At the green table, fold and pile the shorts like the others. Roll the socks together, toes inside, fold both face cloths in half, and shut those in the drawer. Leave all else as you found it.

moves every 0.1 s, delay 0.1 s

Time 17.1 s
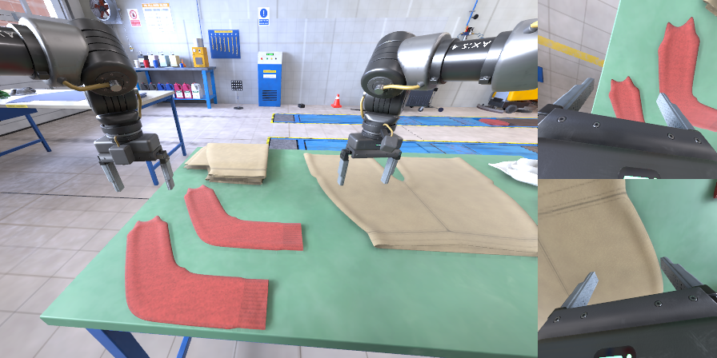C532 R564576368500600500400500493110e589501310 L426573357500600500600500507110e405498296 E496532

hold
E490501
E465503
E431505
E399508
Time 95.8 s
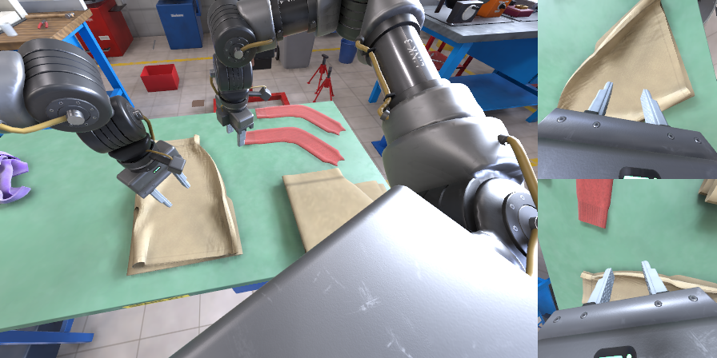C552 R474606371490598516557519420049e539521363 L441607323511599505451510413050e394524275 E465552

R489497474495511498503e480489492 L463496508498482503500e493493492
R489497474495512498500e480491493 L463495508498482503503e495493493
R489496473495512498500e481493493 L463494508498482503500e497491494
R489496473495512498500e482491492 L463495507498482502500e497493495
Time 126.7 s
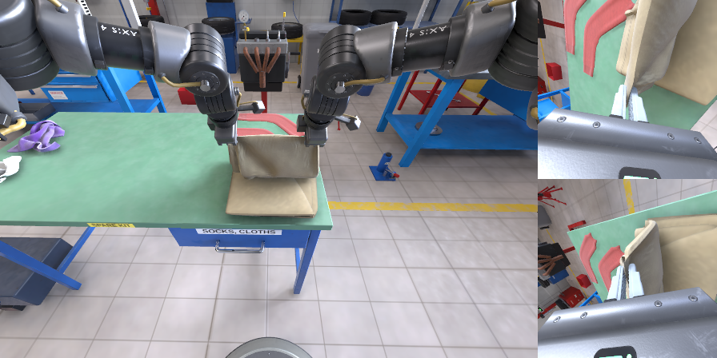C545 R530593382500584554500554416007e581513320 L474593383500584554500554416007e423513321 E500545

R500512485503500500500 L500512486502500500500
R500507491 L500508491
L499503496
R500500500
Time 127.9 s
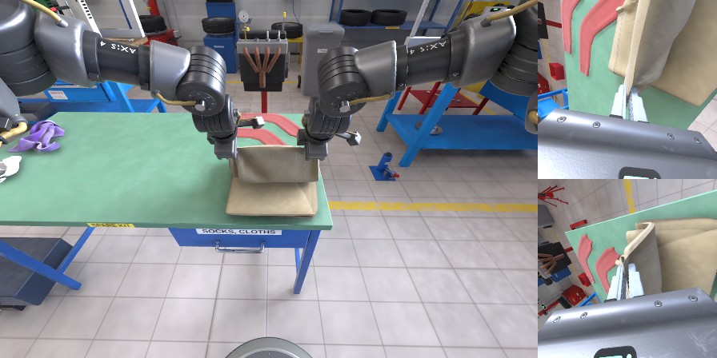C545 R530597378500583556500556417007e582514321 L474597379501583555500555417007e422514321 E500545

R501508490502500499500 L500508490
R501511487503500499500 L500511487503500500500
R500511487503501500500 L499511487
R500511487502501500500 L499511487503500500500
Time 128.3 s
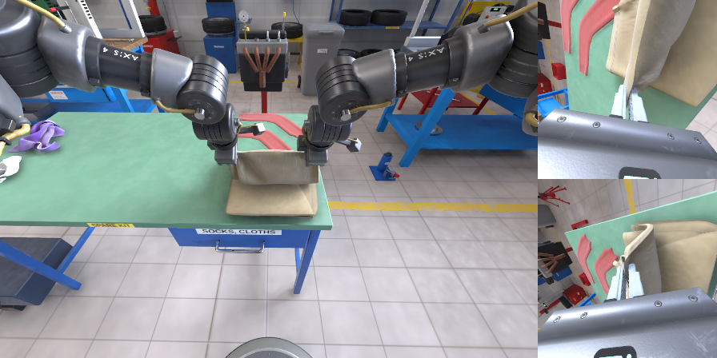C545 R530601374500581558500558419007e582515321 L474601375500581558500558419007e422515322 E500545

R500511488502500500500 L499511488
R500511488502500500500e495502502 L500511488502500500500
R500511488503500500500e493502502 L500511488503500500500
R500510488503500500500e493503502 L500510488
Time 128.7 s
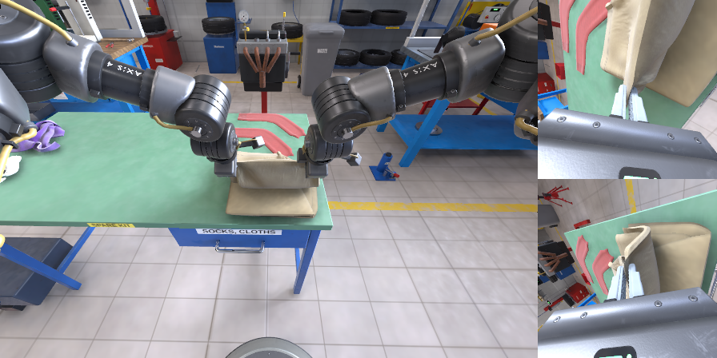C545 R530606369500580561500561420007e580517322 L474606370501580560500560420007e423518323 E500545

R500511487502500500500 L500511487503500501500
R500511487502500500500 L500511487503500501500
R501511488503500500500 L500512488503500500500
R501511488504500500500 L500511488503499500500
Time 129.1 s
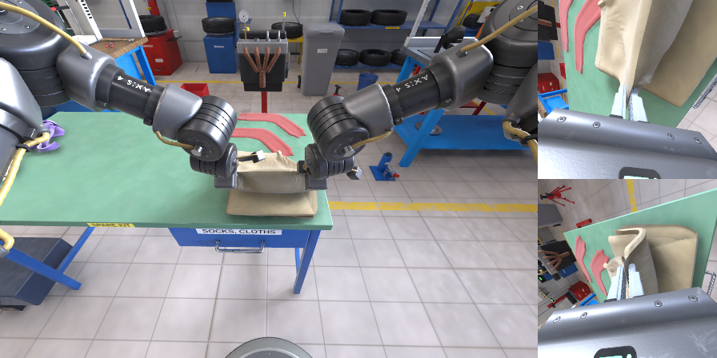C545 R530610364500577563500563423007e577519324 L474610365500577564500564423007e426520324 E500545

R500512488503500499500 L499512488503499500500
R500512487503500499500 L500512488503500500500
R500511488503501500500 L499512488503500500500
R500512488503500500500 L500512487503500500500
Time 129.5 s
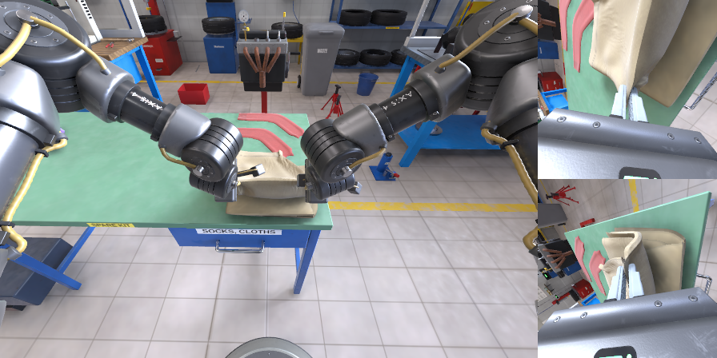C545 R530615359500574567500567426007e572522325 L474615360500574567500567426007e431523326 E500545

R500512488503500500500 L500511488503500500500
R501512489503500500500e477507503 L500512489503500500500e522506502
R500512489503500500500e471502500 L500512490503500501500e527502500
R500512490503500500500e468500498 L500512490503500501500e531499499
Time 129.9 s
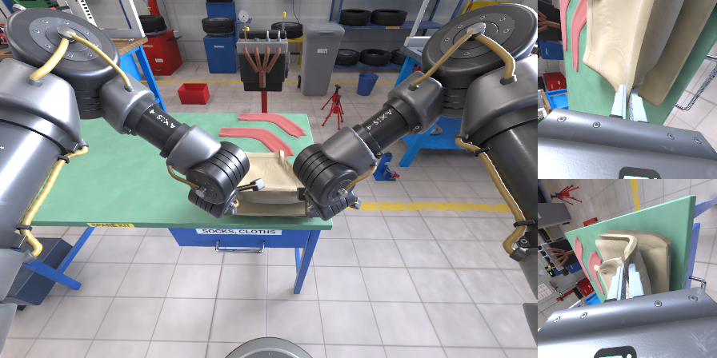C545 R530620354500571570500570429007e563524327 L474620355500571570500570429007e440525327 E500545

R501511490502501500500e469504499 L500511490503500500500e529503498
R500510491502501500500e473509500 L500511490e525507499
R500511491502500499500e475512500 L500511491502500500500e522511500
R500508494e483509500 L500507495
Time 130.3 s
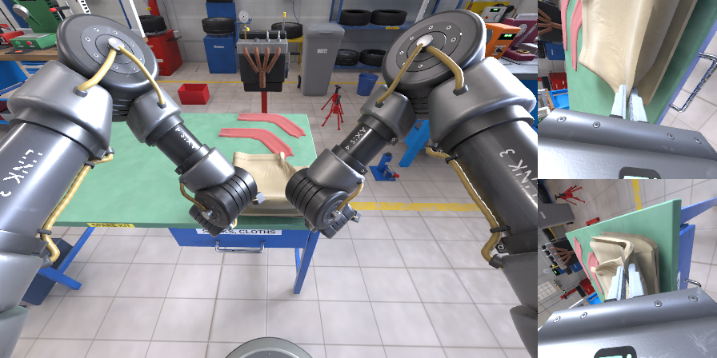C545 R530625350500569572500572431007e551527327 L474625351500569572500572431007e450528327 E500545

R500502498501500500500e493503500
Re498500500 L499500499
hold
hold
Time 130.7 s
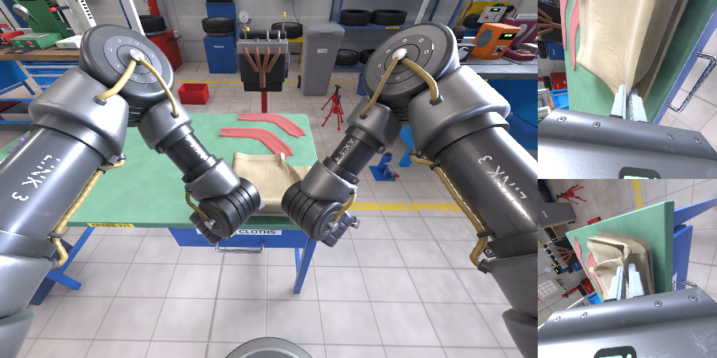C545 R530626349500568573500573432007e550528327 L474626350501568573500573432007e452529327 E500545

hold
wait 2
R501500500500500500505 L500499500500500500503
R501499499500500500511 L500499499500500500512
L500498499e508496496
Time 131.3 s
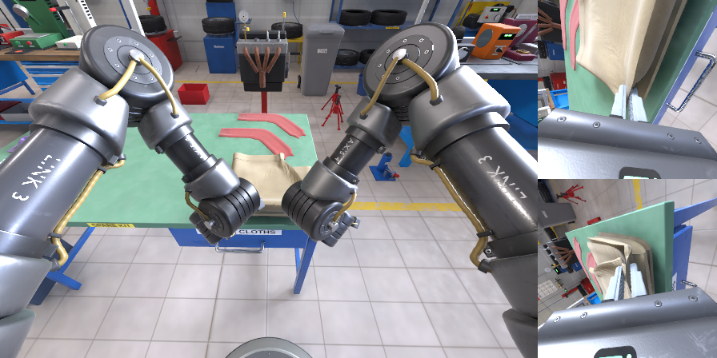C545 R530626349500568573500573432018e550528327 L474626350501568573500573432007e452529327 E500545

R500498498500500500507 L500498498500500501512e511493495
R500498498 L500498498
R500498498499500500507 L500498498499500500507
R499498499
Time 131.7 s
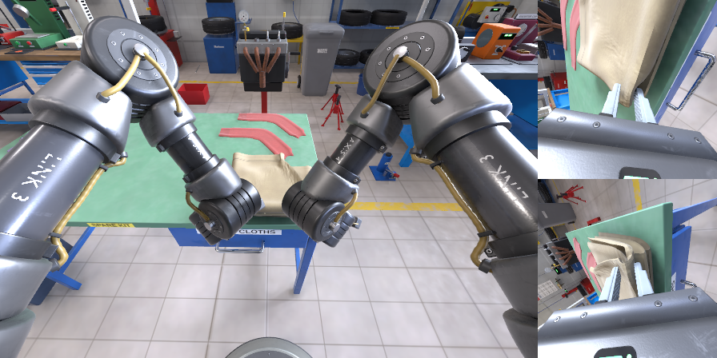C545 R530625349500569573500573431032e550527326 L474625350500569573500573431032e454526326 E500545

R499498498499500500500 L499499498498499500500
R500497493497500500500 L500497493497500500500
R500495488495500500500 L501495488495500500500
R500494486494500500500 L501494486494500500500
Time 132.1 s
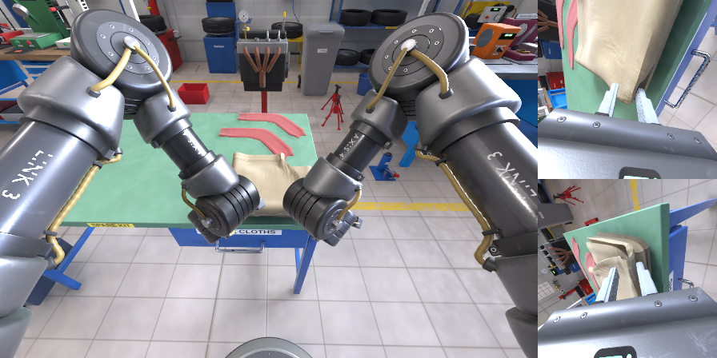C545 R530624346500572570500570428032e552525326 L474624347500572570500570428032e452524325 E500545

R500494487493500500503 L500493487494500500503
R500491488492500500500 L499491488493500500500
R500488488491500500504 L500488488491500500504
R501486488491500500500 L500486488490500500500
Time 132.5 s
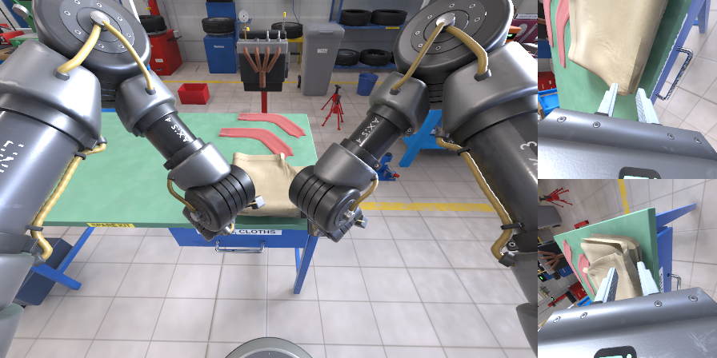C545 R530620341500579562500562421036e558518324 L474621342500579562500562421036e446518323 E500545

R500484488490500500504 L500483488489500500505
R500475494488500500500 L500475494488500500500
R500464500485500500505 L500465501486500500504
R500458503484500500500e543468478 L500458503484500500500e458470480
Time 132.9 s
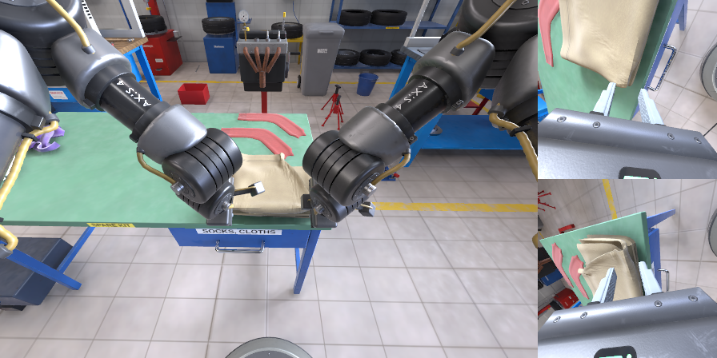C545 R530610338500588547500547412045e573509319 L474611339500588547500547412045e432508319 E500545

R500460503485500500500e532473478 L500459503485500500500e467473479
R499474501490500500500 L500474501490500500500
hold
hold
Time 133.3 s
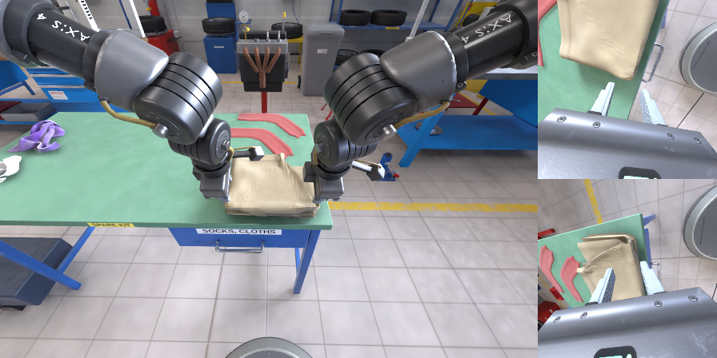C545 R530599339500594534500534406045e582501313 L474599340500594534500534406045e423501314 E500545

L500501501
B500500501
B502500507
B504500520
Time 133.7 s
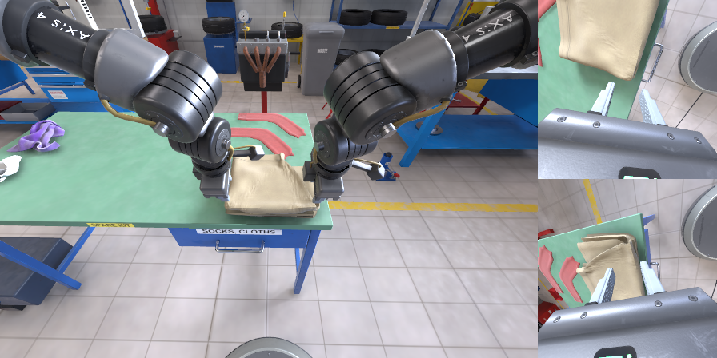C545 R530599339500594534500534406045e581501314 L474599340499594534500534406045e423501314 E500545

R499500501 B507500536
L498501501500500499500 B510500549
R497500501 L497501500 B513501560
B514501569
